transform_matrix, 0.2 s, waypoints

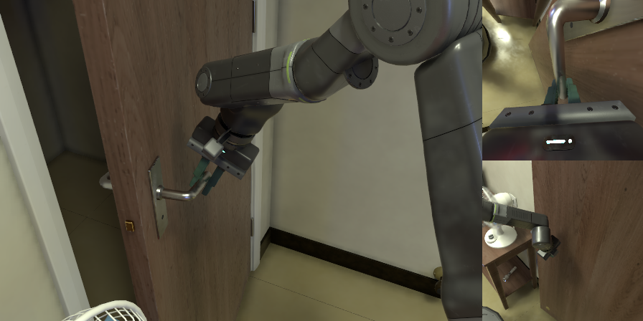R 266 -561 968, 39 -21 -90, 68 -59 43, 16. Camera 434 118 1544, -27 -75 -60, -94 34 -1
matrix: 0.619 0.679 0.393 0.266 0.780 -0.592 -0.205 -0.561 0.093 0.434 -0.896 0.968; gripper: 0.016

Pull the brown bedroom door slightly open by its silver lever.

matrix: 0.574 0.746 0.338 0.226 0.819 -0.513 -0.258 -0.545 -0.019 0.425 -0.905 0.980; gripper: 0.000
